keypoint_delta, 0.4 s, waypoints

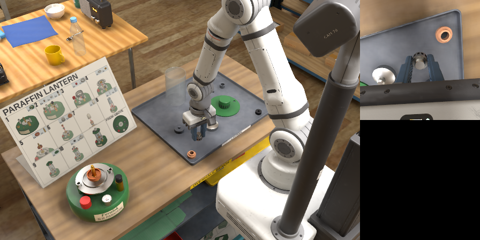R 68 1018 979, 1 100 0, -86 0 -51, 27. Base. Camera 1074, 0 69 72, 100 0 0

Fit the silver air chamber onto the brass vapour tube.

R388444422477500486523500513 B500500500
